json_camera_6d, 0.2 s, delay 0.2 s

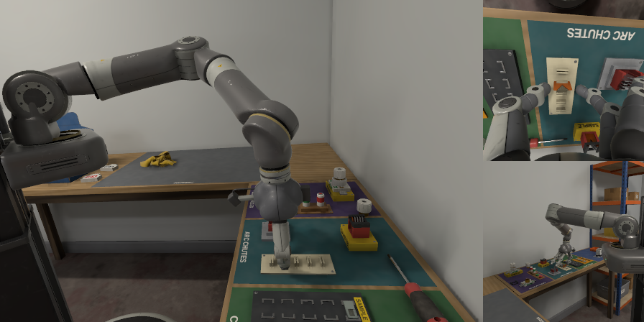R 94 195 584, 15 92 37, 11 -39 92, 47, tips 0 -37 176, 30 123 159, 0 34 178, -30 122 159. Base. Camera 414, -8 -95 -30
{"arm": {"position": [0.094, 0.195, 0.584], "rotation": [-0.983, 0.093, 0.155, 0.108, -0.387, 0.916], "gripper": 0.047, "thumb": [0.000, -0.037, 0.176], "index": [0.030, 0.123, 0.159], "middle": [0.000, 0.034, 0.178], "ring": [-0.030, 0.122, 0.159]}, "base": [0.000, 0.000, 0.000]}

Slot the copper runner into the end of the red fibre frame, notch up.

{"arm": {"position": [0.093, 0.195, 0.584], "rotation": [-0.983, 0.094, 0.155, 0.107, -0.387, 0.916], "gripper": 0.039, "thumb": [0.000, -0.032, 0.176], "index": [0.030, 0.125, 0.156], "middle": [0.000, 0.029, 0.178], "ring": [-0.030, 0.125, 0.156]}, "base": [0.000, 0.000, 0.000]}
